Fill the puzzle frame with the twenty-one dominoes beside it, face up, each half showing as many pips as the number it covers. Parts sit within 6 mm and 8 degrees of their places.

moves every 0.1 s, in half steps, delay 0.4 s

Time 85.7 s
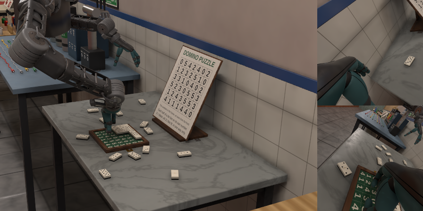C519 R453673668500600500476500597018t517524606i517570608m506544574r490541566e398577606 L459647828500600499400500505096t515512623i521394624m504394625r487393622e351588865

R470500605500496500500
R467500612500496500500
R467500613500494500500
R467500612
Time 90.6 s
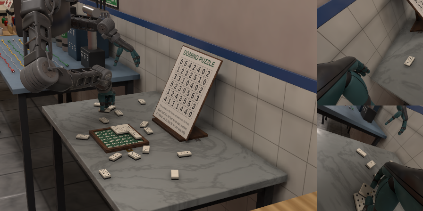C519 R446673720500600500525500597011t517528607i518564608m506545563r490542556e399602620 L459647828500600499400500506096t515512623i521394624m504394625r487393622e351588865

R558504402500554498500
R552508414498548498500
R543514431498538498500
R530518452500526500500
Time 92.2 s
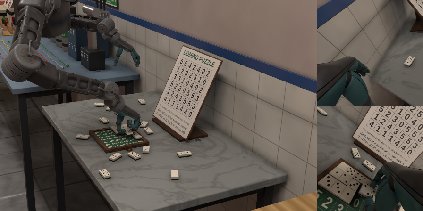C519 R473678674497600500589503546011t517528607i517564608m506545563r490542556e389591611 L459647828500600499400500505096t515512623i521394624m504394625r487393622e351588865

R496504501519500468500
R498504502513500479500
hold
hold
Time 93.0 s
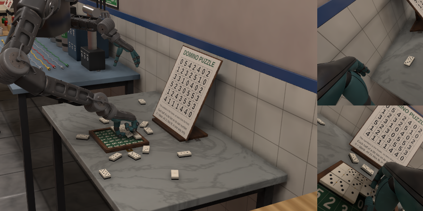C519 R473681676519598512587478545011t517528607i518564608m506545563r490543556e379594614 L459647828500600499400500506096t515512623i521394624m504394625r487393622e351588865

R502498502t500502499i500498499
Rt500499500i500501500
R502496502t500496500i500503500
R502488502t499494501i499505500
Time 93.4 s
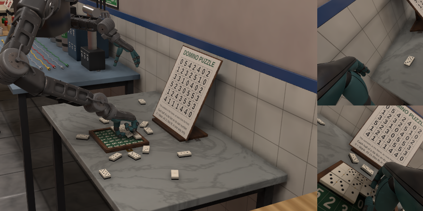C519 R473681675520597512586477545011t517528607i518564608m506545563r490543556e378595614 L459647828500600499400500505096t515512623i521394624m504394625r487393622e351588865

R500482502t499495500i499506500m500499505r500499504
R501478506498504502500t500499499m500500506r500498506
R507476517499512504500t500501499i500501500m500500506r500498507
R516480544497526507500m500500506r500499505
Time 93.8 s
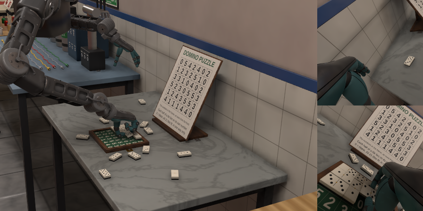C519 R474680676520597512586477545014t517526607i518565608m506545563r490543556e378594614 L459647828500600499400500505096t515512623i521394624m504394625r487393622e351588865

R526484566494538509500m500499505r500500504
R534490585495552515500e509612606
R541494594495562517500e537612627
R543500594495560515500m500500501e544602646
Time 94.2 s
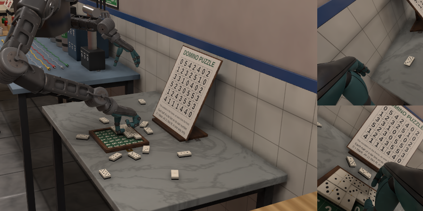C519 R474675677519598510589479541020t517523607i517571608m506545569r490540562e377595614 L459647828500600499400500505096t515512623i521394624m504394625r487393622e351588865

R538510589497556515500e545580650
R527518570500544512500
R519522547499530508500
R510524523499516504500
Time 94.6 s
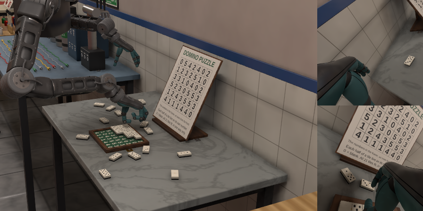C519 R481674694510599502599490507018t517523607i517570608m506544574r490540566e379617636 L459647828500600499400500505096t515512623i521394624m504394625r487393622e351588865

R503520508
R498514500
hold
hold
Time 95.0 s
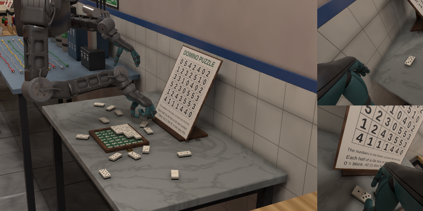C519 R487677709500600500596500474018t517523607i517570608m506544574r490540566e387630662 L459647828500600499400500505096t515512623i521394624m504394625r487393622e351588865

hold
R505506503
R509514504
R507520503
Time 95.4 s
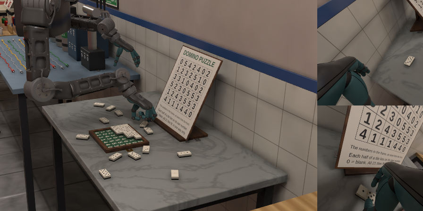C519 R487680710500600500596500471018t517523607i517570608m506544574r490540566e387630664 L459647828500600499400500505096t515512623i521394624m504394625r487393622e351588865

R502522500
hold
R500504500
hold
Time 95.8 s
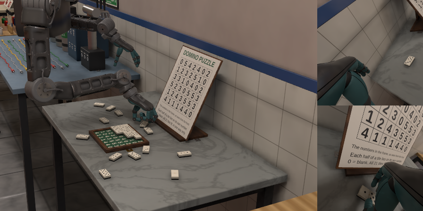C519 R488682710500600500596500471018t517523607i517570608m506544574r490540566e388630665 L459647828500600499400500505096t515512623i521394624m504394625r487393622e351588865

hold
Rt501506500i501494500
Rt501512500i502488500
Ri501489500
Rt500503500i500499499
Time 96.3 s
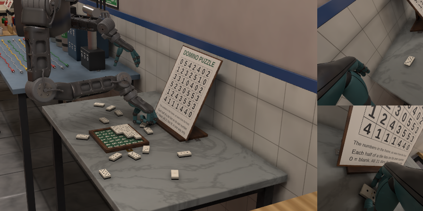C519 R489684710500600500596500471018t517523607i517570608m506544574r490540566e388630666 L459647828500600499400500505096t515512623i521394624m504394625r487393622e351588865

Rt500499498i500497497m500500499r500500499
Rt500502496i501495495m500500497r500500497
Rt500503497i501494497
R500496500m500500497r500500497
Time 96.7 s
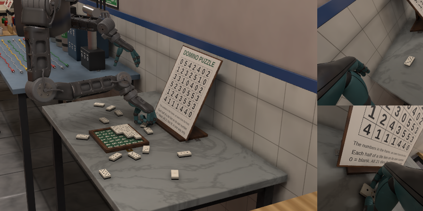C519 R489684710500600500596500471010t517529608i518564610m506544574r490540566e388630666 L459647828500600499400500505096t515512623i521394624m504394625r487393622e351588865

R500488500t500505498i501492498m500500497r500500497
R498470498500494500500i501492497m500500497
R493454495500488500500m500500497r500500497
R484454489500472500500
